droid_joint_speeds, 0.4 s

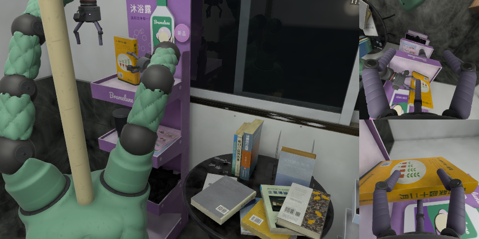R joints 17 10 49 59 111 49 -82, 763 -254 519, 88 47 9, -30 40 87, 84. L joints -41 42 -5 46 -16 110 37, 491 -72 660, 0 0 -100, 0 100 0, 102. Torso joints 250. Camera -766 -97 875, 87 -24 -42, -27 -96 0

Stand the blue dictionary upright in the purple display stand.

[0.21, -0.43, 0.12, 0.36, -0.11, 0.19, 0.01, 0.18, 0.00, 0.00, 0.00, 0.00, 0.00, 0.00, 0.00, 0.00, 0.000]
